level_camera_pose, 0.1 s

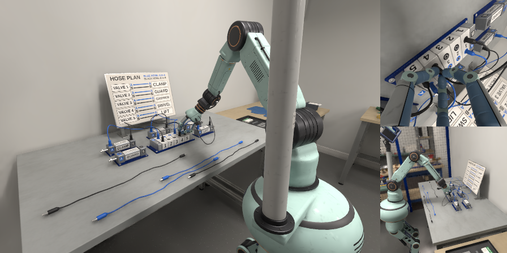R -44 389 964, -65 76 0, -74 -63 25, 7, tips 0 -18 146, 9 1 143, -8 1 143. Base. Camera 1321, 1 36 93, 100 -3 0
R489597491435576500426437525007t500500500i500500500m500500500 B500500500

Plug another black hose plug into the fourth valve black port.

R491594491435576500426437525030t500501500i512514504m487513505
